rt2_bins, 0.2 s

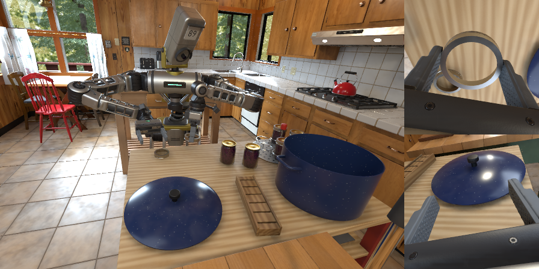R 454 -75 128, 92 34 -19, 35 -94 2, 88. L 404 87 119, 5 -11 -99, 99 -16 7, 71. Base. Camera 1197 34 482, -91 11 -41, 10 99 5

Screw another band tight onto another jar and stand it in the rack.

0 117 172 120 126 131 138 52 132 168 139 121 130 164 122 128 128 128
